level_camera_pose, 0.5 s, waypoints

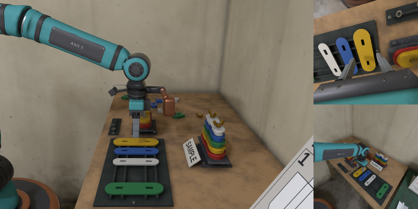R -59 401 873, -1 100 0, -4 0 100, 62. Camera 465, 1 33 94, 100 -3 0
R485600468499600500496500600062

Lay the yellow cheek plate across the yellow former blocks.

R485610468500600500496500600062
